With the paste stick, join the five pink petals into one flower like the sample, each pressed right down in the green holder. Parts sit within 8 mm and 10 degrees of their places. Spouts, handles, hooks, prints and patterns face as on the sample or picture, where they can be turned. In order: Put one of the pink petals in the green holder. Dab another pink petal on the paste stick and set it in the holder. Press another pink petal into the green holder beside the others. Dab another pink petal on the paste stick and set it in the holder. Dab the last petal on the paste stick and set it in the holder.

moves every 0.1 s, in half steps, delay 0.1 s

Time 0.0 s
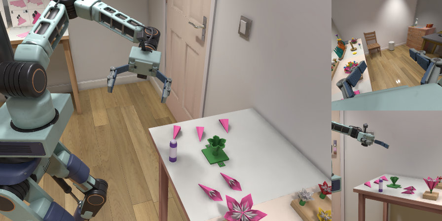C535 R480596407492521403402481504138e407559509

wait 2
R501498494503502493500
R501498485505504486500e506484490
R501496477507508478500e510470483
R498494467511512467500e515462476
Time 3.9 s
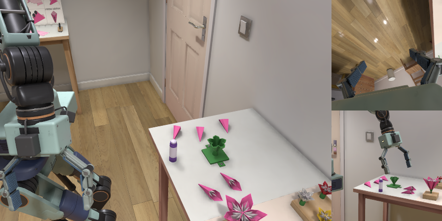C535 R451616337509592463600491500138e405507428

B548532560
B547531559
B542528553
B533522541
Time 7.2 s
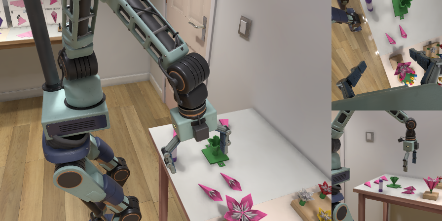C535 R524633380515598512593482532138e455521422

R527532509503490508500e560526506
R525528510503490508500e559524510
R525524510501490508500e555524513
R525520510499490506500e549520517
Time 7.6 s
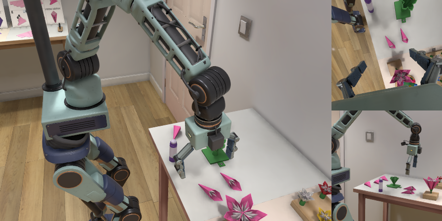C535 R530639383508599515591487538138e467526423

R521516510499490506500e543518518
R519512508498492504500e537516517
R515510507498494504500e529514517
R514504505498494504500e521510512
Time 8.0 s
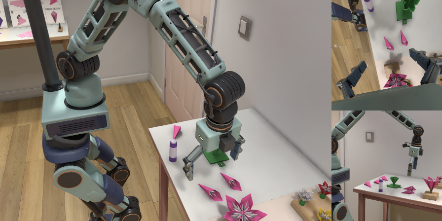C535 R535642385503599514589491545138e475530427

R510504503e513506507
Re508502505
hold
hold
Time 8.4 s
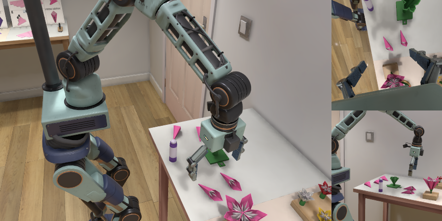C535 R536642385502599514588492546138e478531428

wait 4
R498500500
hold
hold
hold
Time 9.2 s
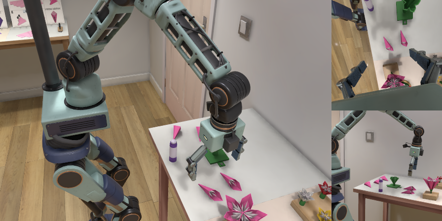C535 R535642385502599514589492546138e477531428

R506522503500500500460
R512546505500500500460
R513564509500498500460
R513564509500498500460
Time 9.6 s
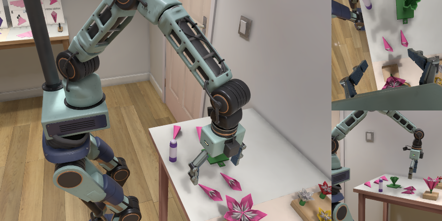C535 R537651386502599514588492546119e481534427

R513556509500500500460
R511546507500500498460
R506530505498500498461
R502514502
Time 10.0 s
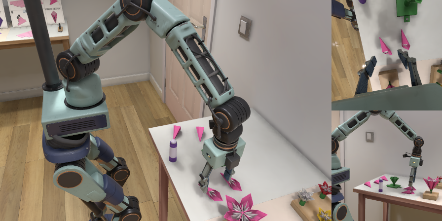C535 R539661388502599514588491546061e485539425

R502504500500500500500
hold
hold
hold
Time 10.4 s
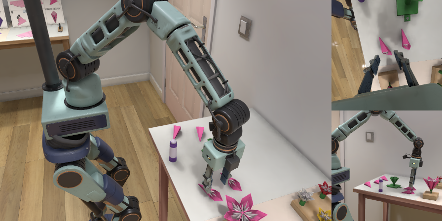C535 R539662388502599514588491546052e485540425

R500500500
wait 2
R502510500
R502522502500500500494
R504530502
R504534502
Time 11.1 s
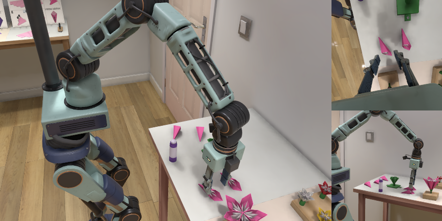C535 R540665388502599514588492546046e487542424

R502534502
R500532502
R500524502
R502520502
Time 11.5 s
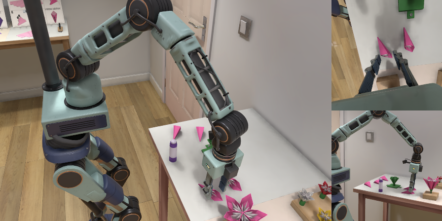C535 R540672388502599514588492546046e489545423

R502514502
R500508500
R500504500
hold
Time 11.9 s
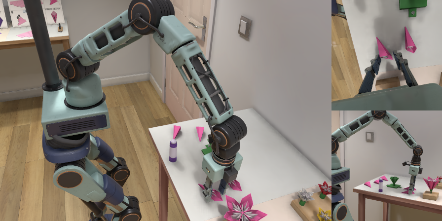C535 R540674388502599514588491546046e489547422

hold
R500500500500500500489
hold
hold
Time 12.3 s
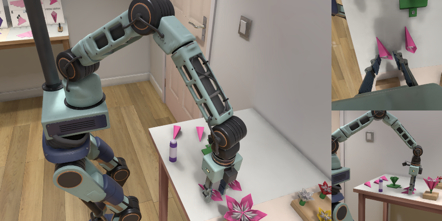C535 R540675389502599514588491546039e489547422

hold
hold
hold
R500490500
R500478500
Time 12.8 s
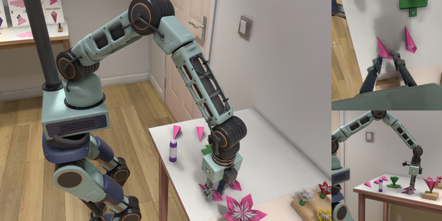C535 R540674388502599514588491546035e489546422

R500472500
R500472500
R500482500
hold
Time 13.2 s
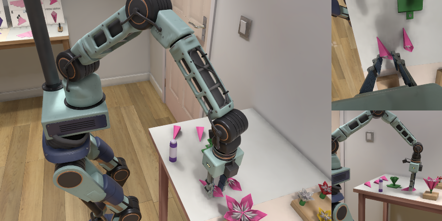C535 R540668388502599514588491546035e488543424

hold
hold
R501490508503488494500
R503480516507476489500
R502472524509466485500
